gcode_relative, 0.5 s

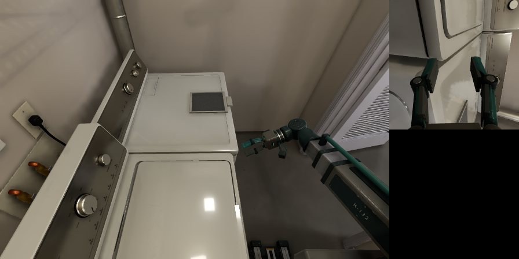R 540 304 984, -16 91 -39, 3 40 92, 48. Base. Camera 33 517 1669, 68 2 -74, 0 -100 -2

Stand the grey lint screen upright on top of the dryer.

G91 G1 X112.3 Y-36.4 Z-5.1 A3.7 B-0.7 C-3.9 S43.8
